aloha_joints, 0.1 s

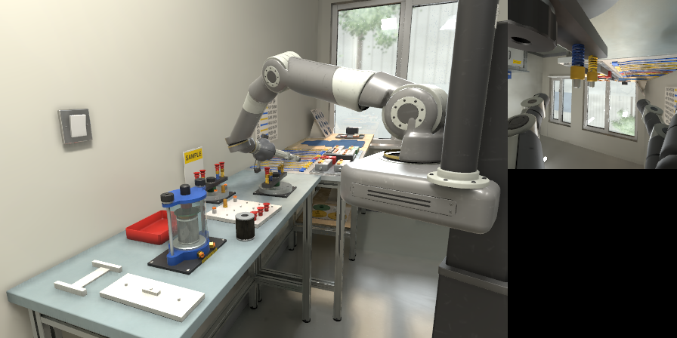R joints -2 68 -17 67 -85 76 19, 723 -352 989, -4 -94 -34, 100 -5 2, 141, tips 0 -81 179, 30 124 157, 0 83 180, -30 125 157. Torso joints 827. Base. Camera -173 772 1257, 67 -71 -22, -73 -69 -3
[-0.031, 1.188, -0.297, 1.178, -1.491, 1.318, 0.324, 0.93, 0.000, -0.081, 0.179, 0.030, 0.124, 0.157, 0.000, 0.083, 0.180, -0.030, 0.125, 0.157, 0.827, 0.000, 0.000, 0.000]

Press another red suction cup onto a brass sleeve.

[-0.031, 1.187, -0.297, 1.178, -1.491, 1.318, 0.324, 1.00, 0.000, -0.092, 0.176, 0.030, 0.123, 0.158, 0.000, 0.091, 0.178, -0.030, 0.124, 0.157, 0.827, 0.000, 0.000, 0.000]
